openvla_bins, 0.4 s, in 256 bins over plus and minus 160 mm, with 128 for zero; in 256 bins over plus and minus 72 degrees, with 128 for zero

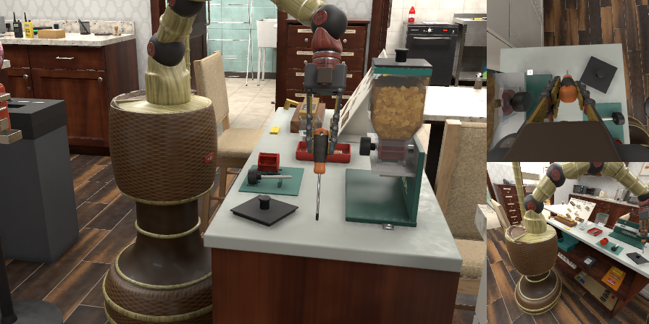R 172 -38 1096, -8 99 -8, -98 -6 18, 31. Base. Camera 1241, 0 -94 -33

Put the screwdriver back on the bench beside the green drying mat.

131 137 152 136 129 126 0 128 128 128
